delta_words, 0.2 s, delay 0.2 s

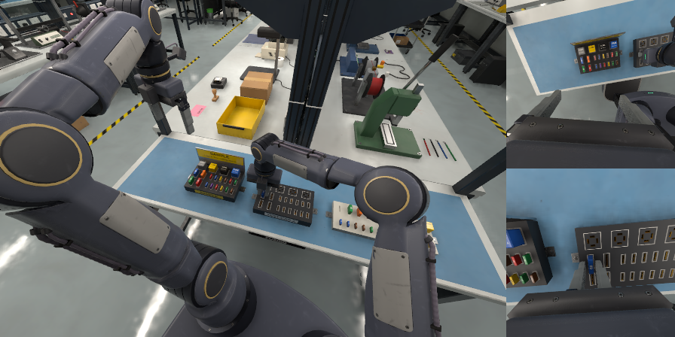R 38 595 399, 0 100 0, 96 0 -28, 18. L -217 312 437, 0 100 0, 85 0 -52, 110. Base. Camera 649, 0 76 65, 100 0 0

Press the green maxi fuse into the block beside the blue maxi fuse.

R right 19 up 31 near 4 tipaway 0 close 1 L right 0 tipaway 0 B500500500
